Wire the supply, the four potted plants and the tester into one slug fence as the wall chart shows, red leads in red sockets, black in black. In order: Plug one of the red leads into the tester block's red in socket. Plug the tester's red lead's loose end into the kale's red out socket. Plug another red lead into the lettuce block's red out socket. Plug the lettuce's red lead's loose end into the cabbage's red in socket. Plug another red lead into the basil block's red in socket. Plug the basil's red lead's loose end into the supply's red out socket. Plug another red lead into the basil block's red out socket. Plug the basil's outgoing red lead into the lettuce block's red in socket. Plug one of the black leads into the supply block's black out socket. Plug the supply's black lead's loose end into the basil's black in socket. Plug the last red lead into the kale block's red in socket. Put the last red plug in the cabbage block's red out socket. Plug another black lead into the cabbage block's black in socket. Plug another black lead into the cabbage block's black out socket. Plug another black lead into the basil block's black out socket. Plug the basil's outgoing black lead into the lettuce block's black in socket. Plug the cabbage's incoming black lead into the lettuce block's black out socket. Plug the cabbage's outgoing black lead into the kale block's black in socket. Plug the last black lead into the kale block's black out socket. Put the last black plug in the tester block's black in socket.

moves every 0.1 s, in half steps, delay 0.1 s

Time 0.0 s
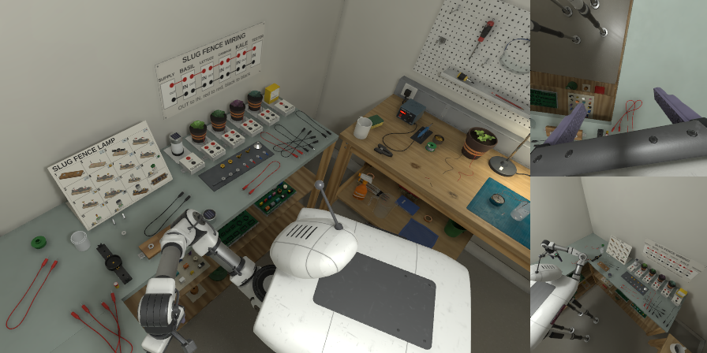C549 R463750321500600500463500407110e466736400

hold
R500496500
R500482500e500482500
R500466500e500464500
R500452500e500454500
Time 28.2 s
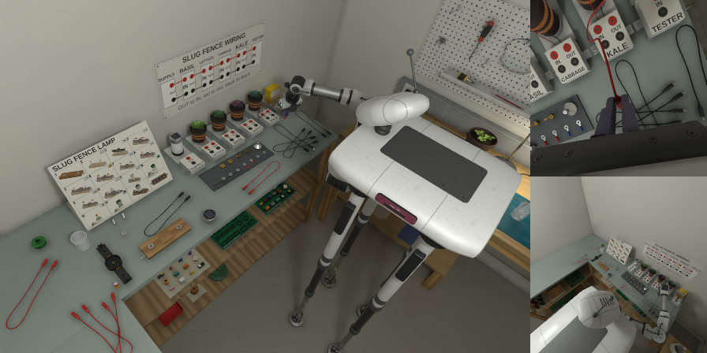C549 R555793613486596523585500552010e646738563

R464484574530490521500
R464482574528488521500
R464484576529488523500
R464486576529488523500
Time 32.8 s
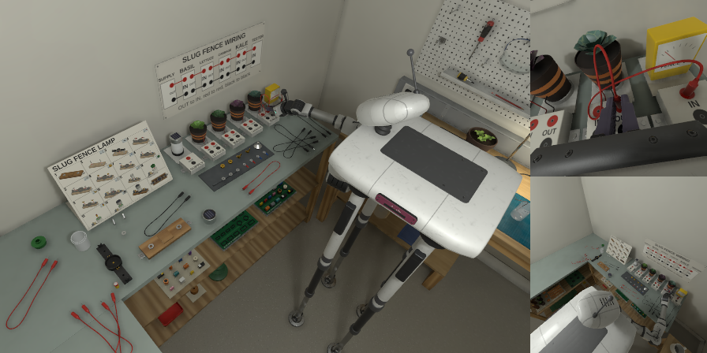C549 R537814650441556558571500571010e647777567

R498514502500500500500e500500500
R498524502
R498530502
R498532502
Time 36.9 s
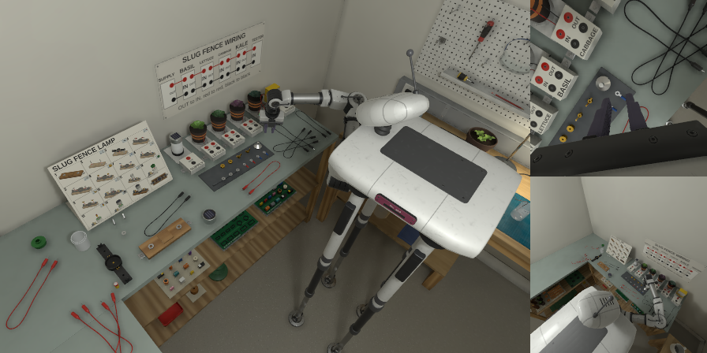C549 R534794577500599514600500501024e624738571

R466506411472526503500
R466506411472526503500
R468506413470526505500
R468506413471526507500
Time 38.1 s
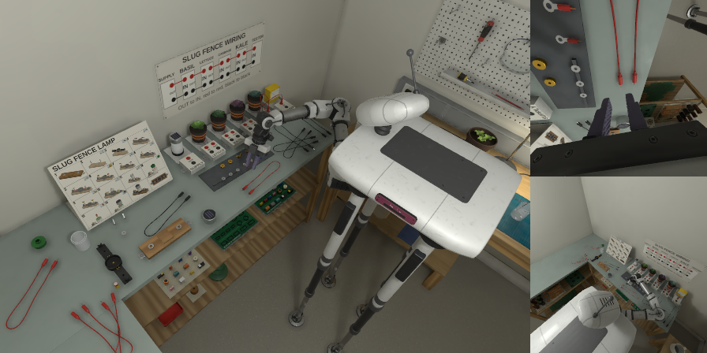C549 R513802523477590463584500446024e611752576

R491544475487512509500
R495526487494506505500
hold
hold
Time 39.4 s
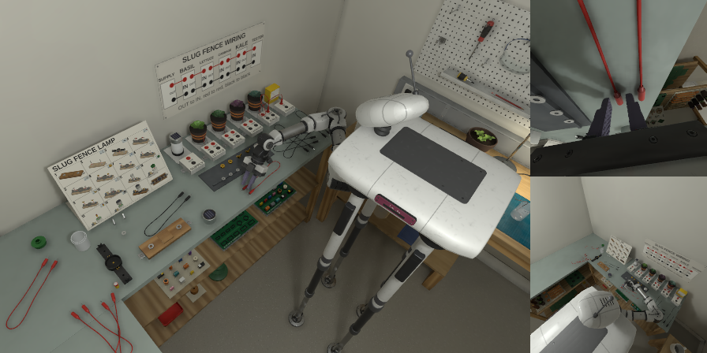C549 R510825515467584457579500439024e611766577

hold
hold
R502506500500500498476
hold
hold
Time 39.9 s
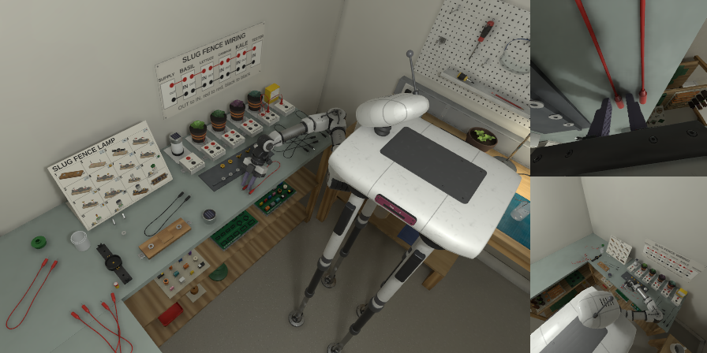C549 R509826516466583457579500438025e611766577

hold
hold
R500506500
hold
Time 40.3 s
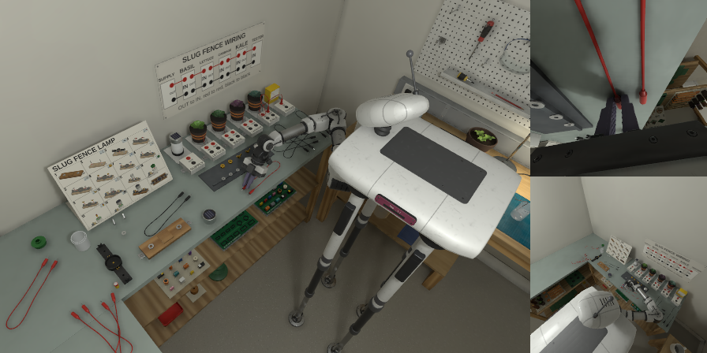C549 R509826516466584457579500438010e611766577

hold
R500500500
R500488500
R500464500
R502436500
R502420500e508466499
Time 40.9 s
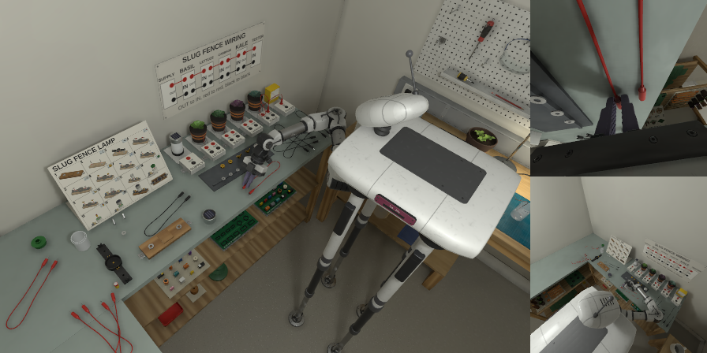C549 R509823516467584457579499438010e611765577

R500414500e502468498
R500412500e504464498
R500412500e500464496
R500412500504496498500e489458495
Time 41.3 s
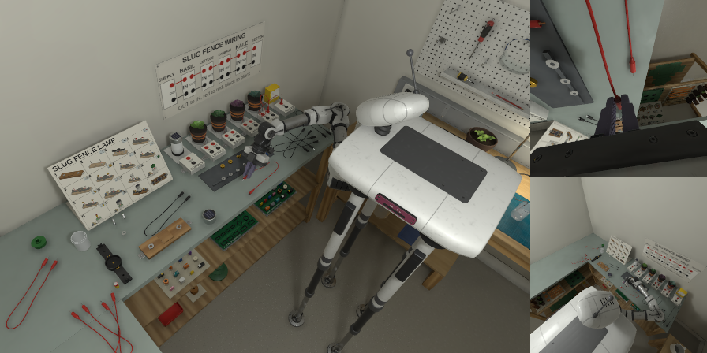C549 R510805516467584457579500438010e612757577

R498410500509488493500
R498410500517482490500
R498410500521476488500
R498410500525474485500
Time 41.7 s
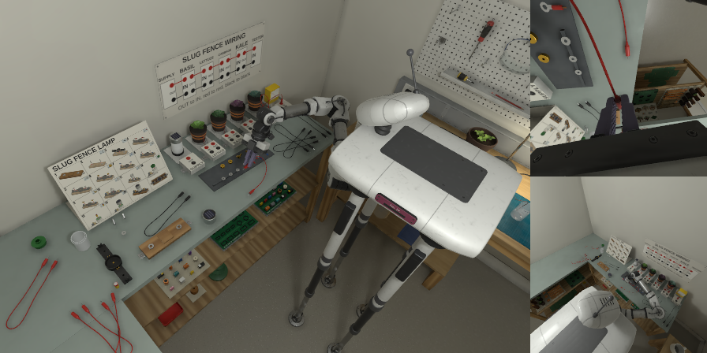C549 R509786516473588460583500444010e607745575

R498410500527474487500
R494410503527472489500e435448473
R491412509527472489500e429468476
R481424526527474489500e434466471
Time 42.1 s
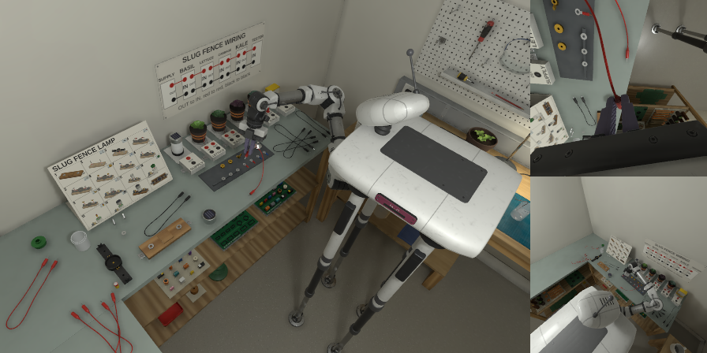C549 R509766516488596474592501461010e595731570

R467444546529474491500e444462468
R456468561529474493500
R451496570530474495500
R450512576530474497500
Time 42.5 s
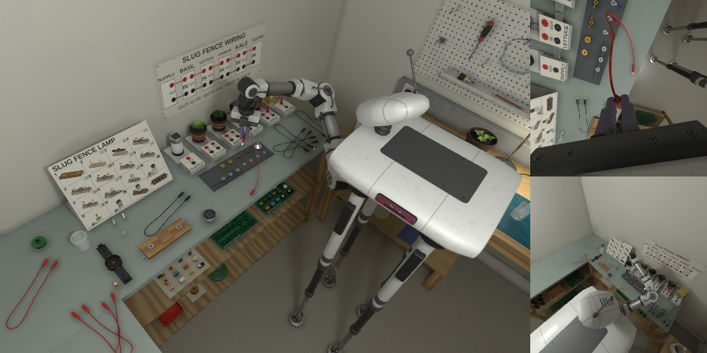C549 R503754524499600492598500480010e582724563

R448518576530474499500
R448520574530472501500
R448522574530472503500
R448522576531474505500
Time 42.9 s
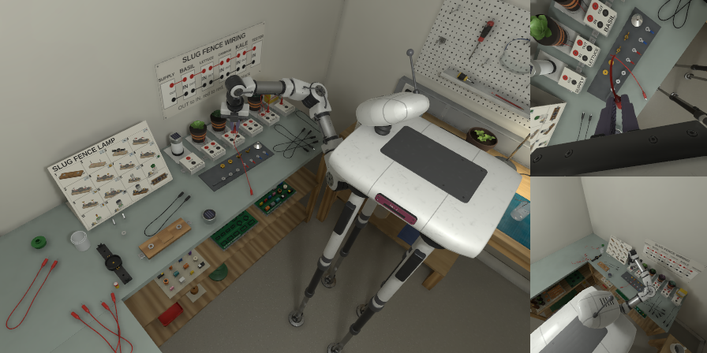C549 R493756540501599512600499500010e575722560

R450522576531474505500
R450522574531472507500
R448520574531472509500
R450520574529472509500e495528513
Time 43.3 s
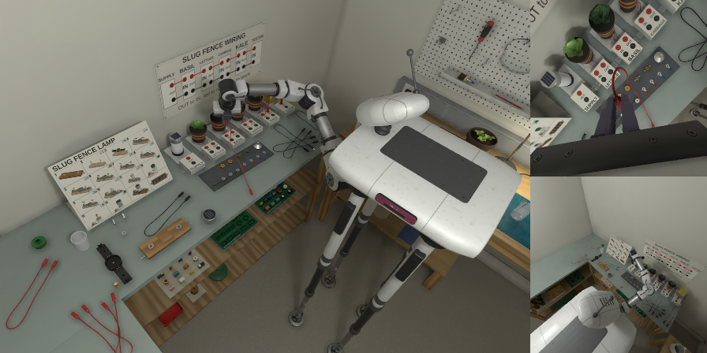C549 R483760555494594533598499519010e571723559

R450522574529472511500e496544523
R451532572528474513500e507544525
R455542567528474513500
R464558556528472515500
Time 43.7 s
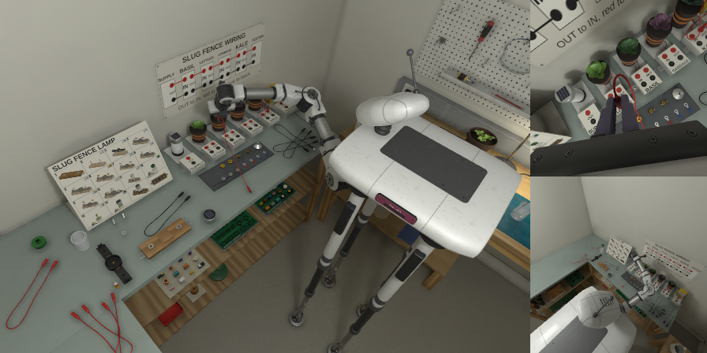C549 R473764570480585549593500537010e571730562

R472572539526472517500
R482586524524472518500
R493590511524472518500
R498592502524472519500
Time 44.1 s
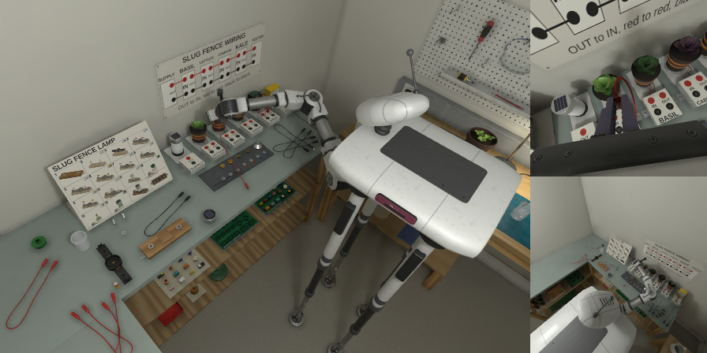C549 R467778579462572558584500554010e576737567

R502592498522472520500
R502590496516478516500e528544519
R502586496509486509500e511538511
R502572498504494504500e503536508
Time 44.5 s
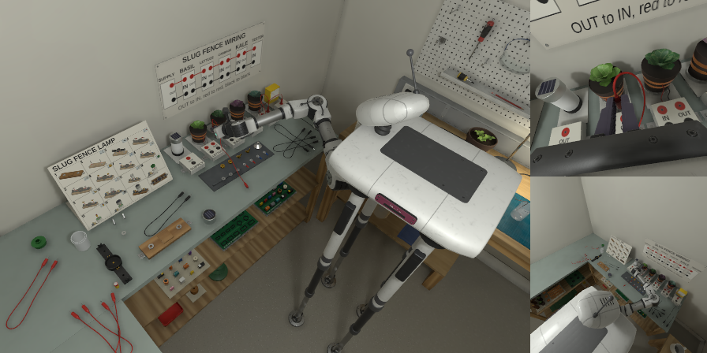C549 R467797579443556560572500569010e584747573

R500552500500498502500e496534504
R500528500e498518502
R500512500
hold
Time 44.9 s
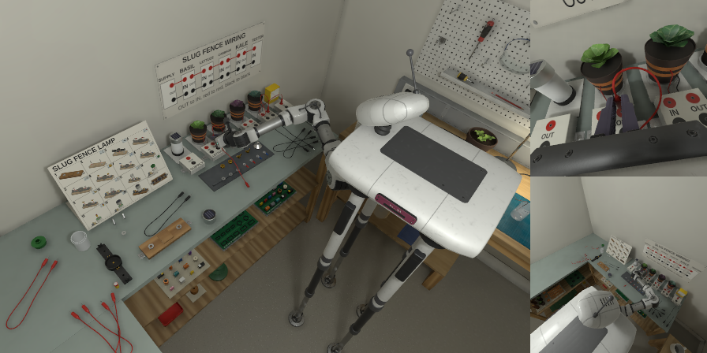C549 R467808579440554559570500571010e584754574

hold
hold
hold
hold
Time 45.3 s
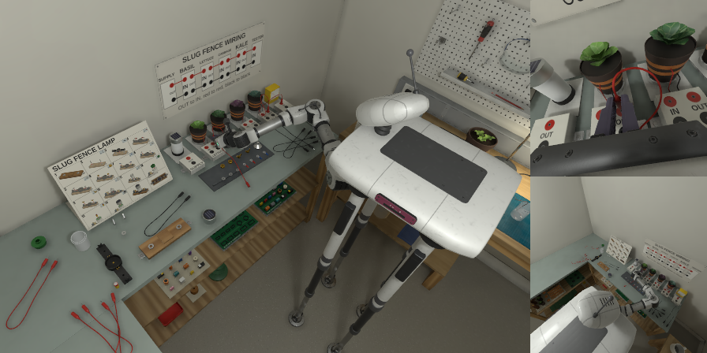C549 R467809579440554559570500571010e584754574

R498506500498500498500
R494514501496500496500
R496518500498500496500
R498514500
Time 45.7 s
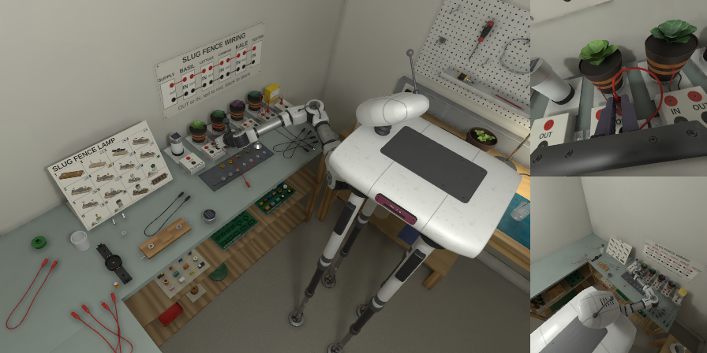C549 R466810579441556558570501571010e583754574

R500510500
R500512500
R500512502
R500512502
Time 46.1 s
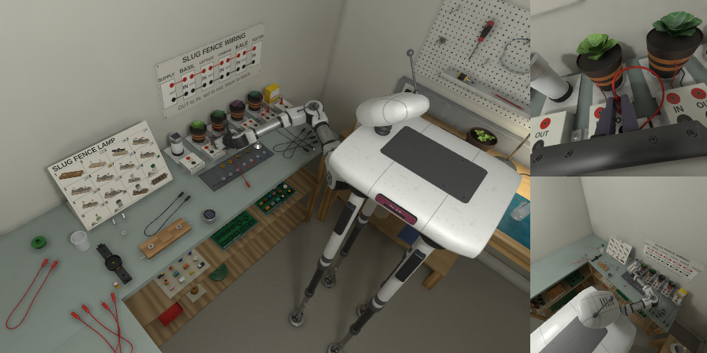C549 R466812579441556558570500571010e583756574

hold
hold
hold
hold
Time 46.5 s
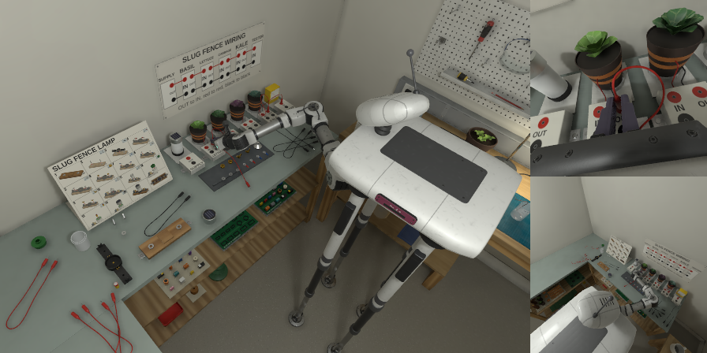C549 R466813579441556558570500571010e583757574

hold
R500514502
R500524502
R500528502
R498530502
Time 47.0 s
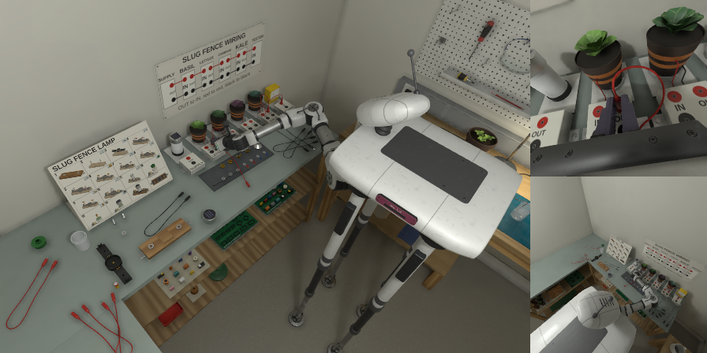C549 R466814579440555559570500571010e582757574

R498524502
hold
R500512502
R500502502
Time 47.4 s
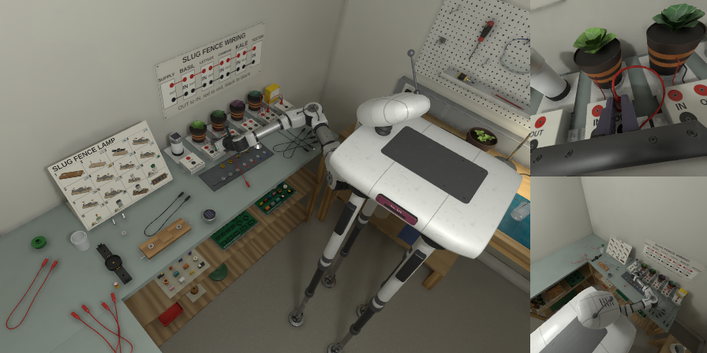C549 R466815579440554559570500571010e582759574

R500498502
R500496502498500498500e498488498
hold
hold
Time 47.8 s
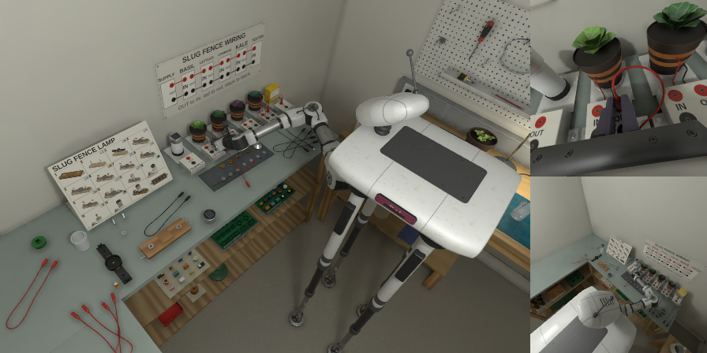C549 R466815579441557558570500571010e582757574

hold
R500496502502500500514
hold
hold
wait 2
